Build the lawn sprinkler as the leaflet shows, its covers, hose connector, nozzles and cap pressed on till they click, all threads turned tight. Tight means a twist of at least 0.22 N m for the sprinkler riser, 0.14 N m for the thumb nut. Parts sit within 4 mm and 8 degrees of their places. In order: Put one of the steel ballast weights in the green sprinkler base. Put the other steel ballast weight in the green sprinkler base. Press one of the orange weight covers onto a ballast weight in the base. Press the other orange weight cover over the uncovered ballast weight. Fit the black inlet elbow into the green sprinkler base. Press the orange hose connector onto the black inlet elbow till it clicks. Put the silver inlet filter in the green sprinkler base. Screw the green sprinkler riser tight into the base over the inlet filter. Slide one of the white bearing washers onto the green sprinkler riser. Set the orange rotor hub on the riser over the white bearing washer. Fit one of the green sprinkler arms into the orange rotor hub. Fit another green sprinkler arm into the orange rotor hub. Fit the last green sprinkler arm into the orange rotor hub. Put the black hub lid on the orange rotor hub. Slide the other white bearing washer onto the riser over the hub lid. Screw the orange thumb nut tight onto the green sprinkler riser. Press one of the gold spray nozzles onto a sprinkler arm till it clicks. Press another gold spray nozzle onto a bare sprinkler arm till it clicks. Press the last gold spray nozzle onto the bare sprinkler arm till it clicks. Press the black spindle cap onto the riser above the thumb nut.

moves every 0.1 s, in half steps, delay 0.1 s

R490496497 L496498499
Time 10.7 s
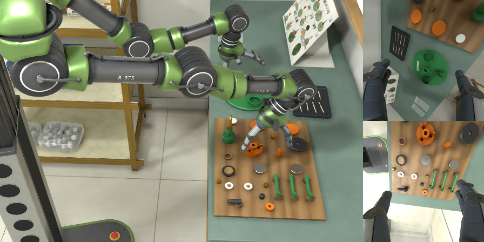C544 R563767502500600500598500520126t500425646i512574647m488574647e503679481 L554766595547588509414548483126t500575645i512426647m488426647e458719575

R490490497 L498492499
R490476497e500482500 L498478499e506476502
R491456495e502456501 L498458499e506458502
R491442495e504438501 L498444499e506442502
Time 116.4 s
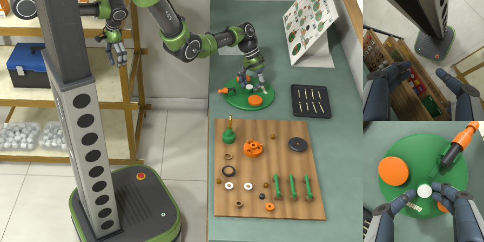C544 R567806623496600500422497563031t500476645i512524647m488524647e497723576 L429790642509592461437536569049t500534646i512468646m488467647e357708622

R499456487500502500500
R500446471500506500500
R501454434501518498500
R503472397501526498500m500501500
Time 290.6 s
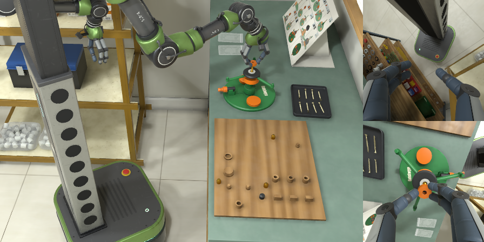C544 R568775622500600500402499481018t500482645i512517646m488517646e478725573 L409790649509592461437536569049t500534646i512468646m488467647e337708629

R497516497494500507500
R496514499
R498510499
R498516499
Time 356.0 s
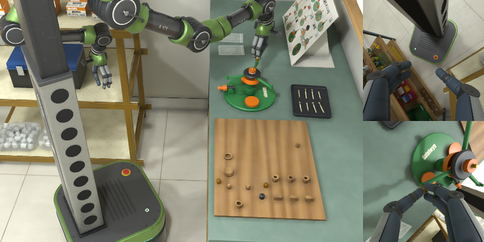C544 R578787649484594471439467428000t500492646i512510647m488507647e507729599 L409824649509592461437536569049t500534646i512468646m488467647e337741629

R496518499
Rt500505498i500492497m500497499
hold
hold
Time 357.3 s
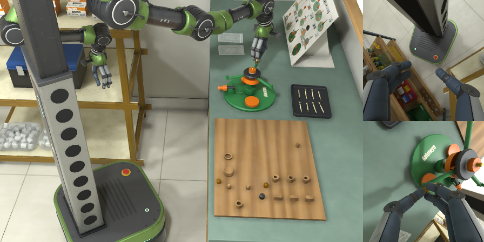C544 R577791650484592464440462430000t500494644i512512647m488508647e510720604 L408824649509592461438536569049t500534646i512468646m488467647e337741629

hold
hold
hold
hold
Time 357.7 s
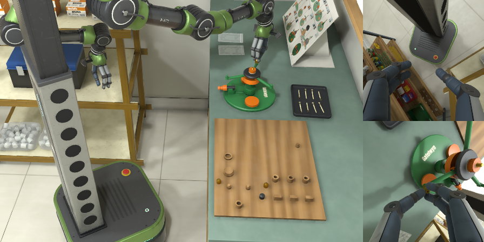C544 R578790650484592464440462430000t500495643i512514647m488508646e510720604 L408824648510592461438536569049t500534646i512468646m488467647e337741629

Rt500501500m500496499 L504500501
hold
hold
hold
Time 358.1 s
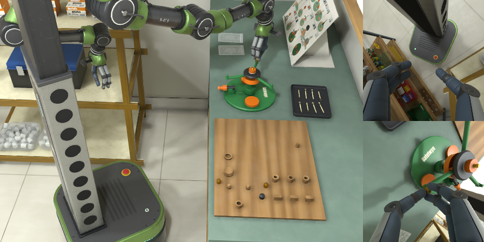C544 R578789650484592463440462430000t500496643i512516647m488507645e510719604 L408824648510592461438536569049t500534646i512468646m488467647e337741629

R493530494
R493522494504502501500
R495514495505502503500
R495506495i500491499
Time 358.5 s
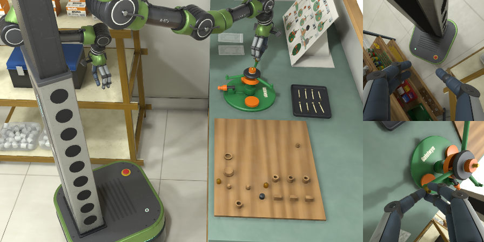C544 R578789650484592463440462430000t500496644i512516647m488506645e510720604 L408824649510592461438536569049t500534646i512468646m488467647e337741629

R495500495508502502500t500501500i500497500m500499500
R495498495508500500500t500499500i500501500m500501500
R495496495t500498500i500503500m500503500
R495496495506500500500t500497500i500504500m500506501
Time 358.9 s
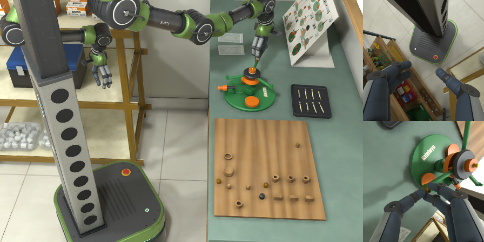C544 R578789650483593466440463429000t500495644i512517647m488505645e509723602 L409824649509592461437536569049t500534646i512468646m488467647e337741629

Rt500496500i500505500m500507501
Rt500489501i500507500m500514502
R499498496t500489501i500507499m500516502
Rt500491501i500503499m500510501
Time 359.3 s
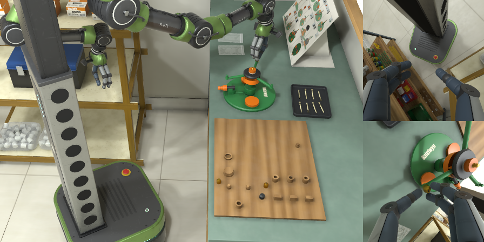C544 R577788649483593468440465428015t500487644i512523647m488514646e508726601 L409824649509592461437536569049t500534646i512468646m488467647e337741629

Ri500497500m500503501
Ri500494500m500499500
R499494498502500499500
R497486495509500496500
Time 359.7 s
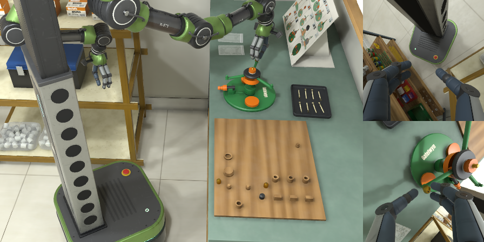C544 R577788649483593468440465428023t500481645i512521647m488520647e508726601 L409824649509592461437536569049t500534646i512468646m488467647e337741629

R496476493516500494500
R495466488522500494500i500499500
R494458490521500493500
R496452493
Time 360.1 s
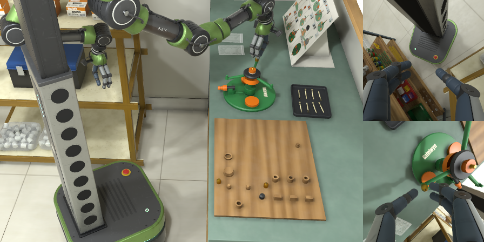C544 R577784649486596477439473425022t500480645i512519646m488520647e505731597 L409824649509592461437536569049t500534646i512468646m488467647e337741629

R497448489507502498500i500499500m500499500
R497442479502504499500
R497450451502510501500
R495470412502518499500
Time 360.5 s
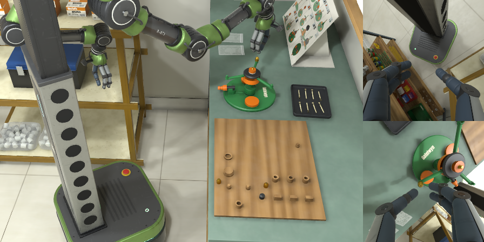C544 R577776646488598482438478425021t500480645i512519646m488519646e504735594 L409824649509592461437536569049t500534646i512468646m488467647e337741629

R493492378502524499500
R490506359502528499500
R491510355502530499500
R491512355503530497500
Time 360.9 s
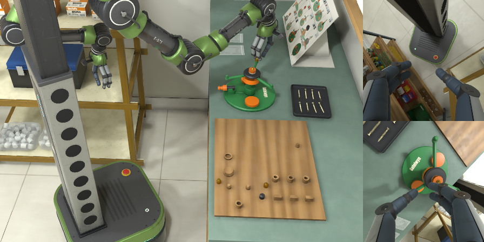C544 R576774628487598485428480433021t500480645i512518646m488519646e501743585 L409824649509592461437536569049t500534646i512468646m488467647e337741629

R491514355503530497500
R491514357503528497500
R489514356501528496500
R489512356501528496500
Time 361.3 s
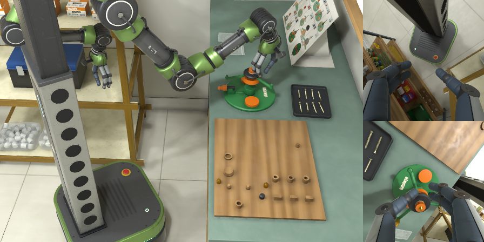C544 R575776604486599490417483446021t500480645i512518646m488519646e494751573 L409824649509592461437536569049t500534646i512468646m488467647e337741629

R489512356501530496500
R491512357501530496500
R491514357501530496500
R491514357501530496500
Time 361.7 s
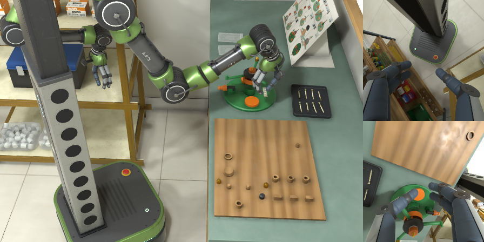C544 R574779581487599493409486461021t500480645i512518646m488519646e488756563 L409824649509592461437536569049t500534646i512468646m488467647e337741629

R489512356501528496500
R489512356501528496500
R489512356499528496500
R491512357499530496500
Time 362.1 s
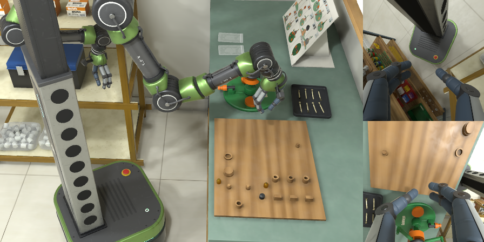C544 R572781557488599497404488476021t500480645i512518646m488519646e484759555 L409824649509592461437536569049t500534646i512468646m488467647e337741629

R491512357499530496500
R491512357501530496500
R491514357499530496500
R491512357499530496500
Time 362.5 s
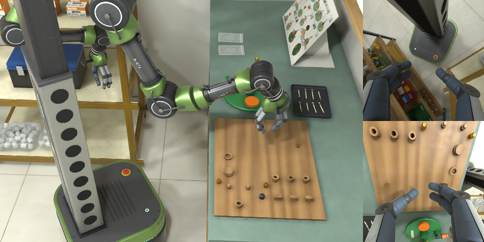C544 R571783533490600499401490493021t500480645i512518646m488519646e481760548 L409824649509592461437536569049t500534646i512468646m488467647e337741629

R490516359499528496500
R490520361499528496500
R490536375499524496500
R491554396499518496500
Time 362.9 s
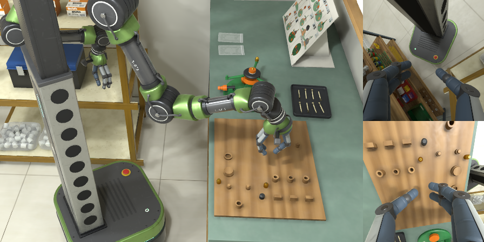C544 R570786510493600501401492509021t500480645i512518646m488519646e481759541 L409824648509592461437536569049t500534646i512468646m488467647e337741629

R493566426
R496564453
R497546474
R499526489498500499500
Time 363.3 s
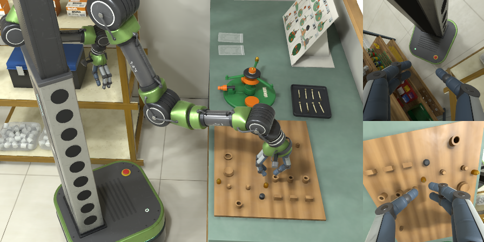C544 R569797498494600501401494515021t500480645i512518646m488519646e480759537 L409824648509592461437536569049t500534646i512468646m488467647e337741629

hold
hold
R498498501
hold
hold
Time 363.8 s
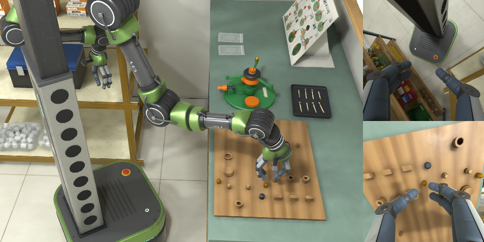C544 R569799497494600501401494515021t500480645i512518646m488519646e480759537 L409824648509592461437536569049t500534646i512468646m488467647e337741629

hold
hold
R499498504
hold
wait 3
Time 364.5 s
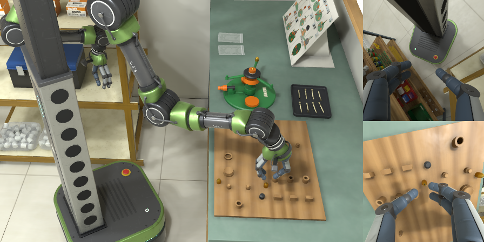C544 R569799497494600501401494515021t500480645i512518646m488519646e480759537 L409824648509592461437536569049t500534646i512468646m488467647e337741629

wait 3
R496508501
R495520503
R495534503
R497540503
R497540503
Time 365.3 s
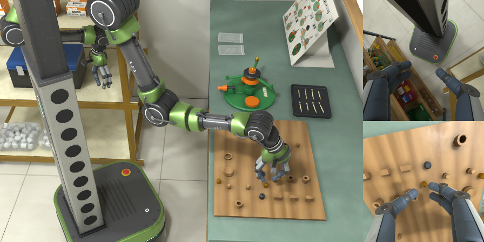C544 R569803497494600501401494515021t500480645i512518646m488519646e479759537 L409824648509592461437536569049t500534646i512468646m488467647e337741629

R498536501
R498528501
R498520499
hold
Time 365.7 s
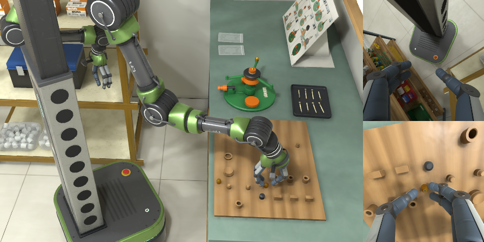C544 R569809497494600501401494515021t500480645i512518646m488519646e478760538 L409824648509592461437536569049t500534646i512468646m488467647e337741629

hold
hold
Rt500503500i500496500m500496500
Rt500504500m500495500
Rt500504500i500496500m500495500
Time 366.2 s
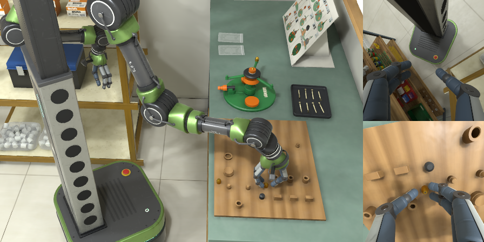C544 R569810497494600501401494515020t500481645i512518646m488518646e478760538 L409824648509592461437536569049t500534646i512468646m488467647e337741629

Rt500504500i500495500m500495500
Rt500504500m500495500
Rt500504500i500495500m500495500
Rt500504500i500495500m500495500
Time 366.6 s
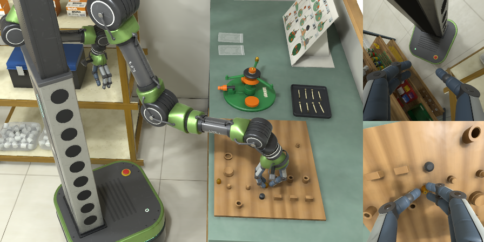C544 R569810497494600501401494515009t500486645i512512646m488512647e478760538 L409824648509592461437536569049t500534646i512468646m488467647e337741629

Rt500504500i500495500m500495500
Rt500499500i500495500m500495500
R498500501t500501499i500499499m500498499
Rt500504498i500498499m500496498
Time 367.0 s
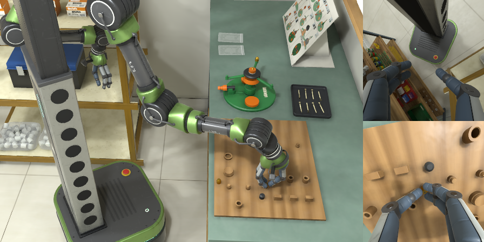C544 R569809497494600501401494515001t500489646i512507647m488508647e478760538 L409824648509592461437536569049t500534646i512468646m488467647e337741629

Rt500506498i500498499
Ri500498499
Rt500504499
hold
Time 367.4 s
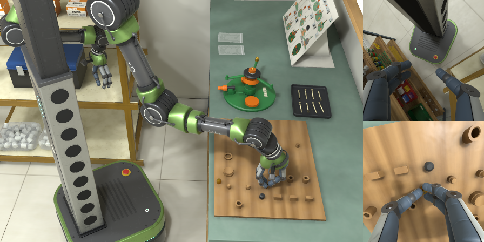C544 R569810497494600501401494515000t500490645i512506646m488507647e478760538 L409824648509592461437536569049t500534646i512468646m488467647e337741629

hold
R499488502
R499474502
R499450502
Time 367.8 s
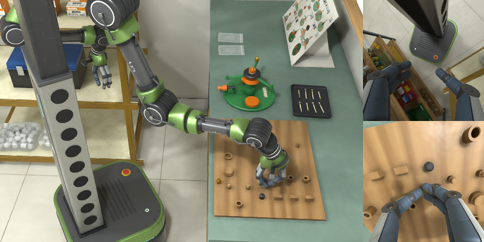C544 R569809497494600501401494515000t500490645i512506646m488508647e478760538 L409824648509592461437536569049t500534646i512468646m488467647e337741629

R498428506
R493406525500494500500
R487394548500488500500
R479404579500480500500
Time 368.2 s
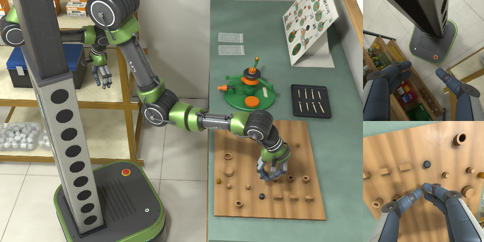C544 R569800498494600500401494514000t500490645i512506646m488508647e479759538 L409824648509592461437536569049t500534646i512468646m488467647e337741629

R473424607499474498500t500504499m500495498
R468450626499470498500i500497499
R466470636499466498500m500494498
R464482640500466500500t500505498
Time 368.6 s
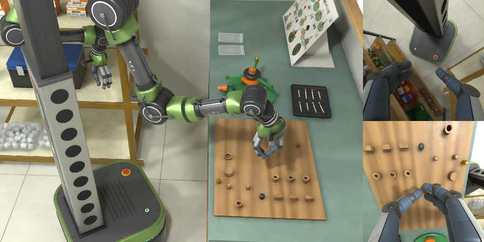C544 R565786513495600499400495501000t500490645i512506646m488508647e475761543 L409824648509592461437536569049t500534646i512468646m488467647e337741629

R466488640500466500500
R466488640501466498500m500494497
R467488638501466498500
R465488638501466498500
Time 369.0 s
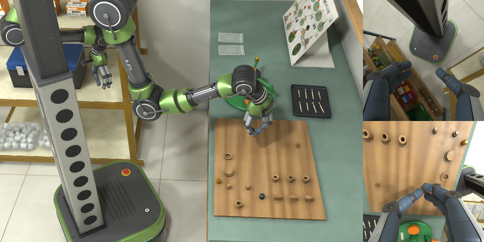C544 R560783536496600497402496482000t500491645i512506646m488508647e468764549 L409824649509592461437536569049t500534646i512468646m488467647e337741629

R465488638501466498500
R464488640501464498500
R466488640501464498500
R466488640501464498500
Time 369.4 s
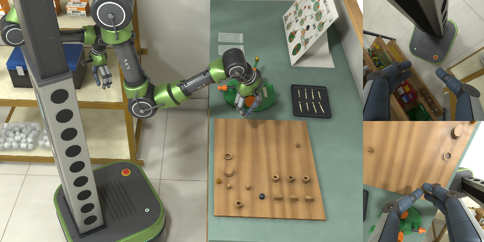C544 R554782559499600496407497463000t500491645i512506646m488508647e462765553 L409824649509592461437536569049t500534646i512468646m488467647e337741629

R467488638501466496500
R467488638501466496500
R467488638501466496500
R467488638501466498500
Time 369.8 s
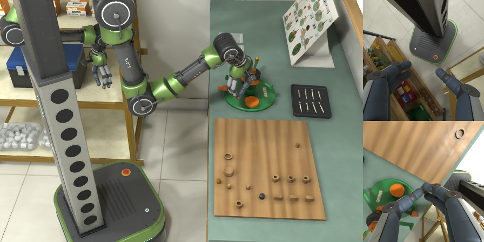C544 R549780582501600495416498445000t500491645i512506646m488508647e460765557 L409824649509592461437536569049t500534646i512468646m488467647e337741629

R467488636502466499500
R467490630502468499500
R471490616502470499500
R477492593502476499500
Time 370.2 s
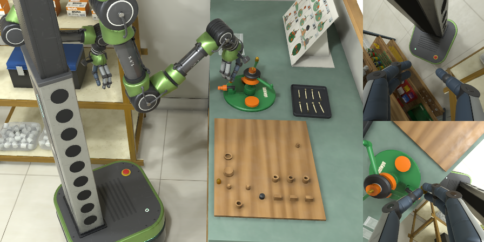C544 R544778604503600496428499430000t500491645i512506646m488508647e462765561 L409824649509592461437536569049t500534646i512468646m488467647e337741629

R481494570502482499500
R489496541t500503499
hold
hold
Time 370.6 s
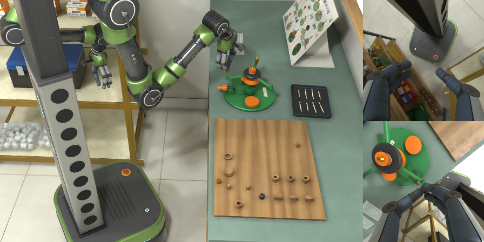C544 R541777618505600497437500422000t500491645i512506646m488508647e464764565 L409824649509592461437536569049t500534646i512468646m488467647e337741629

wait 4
R499500498
hold
hold
hold
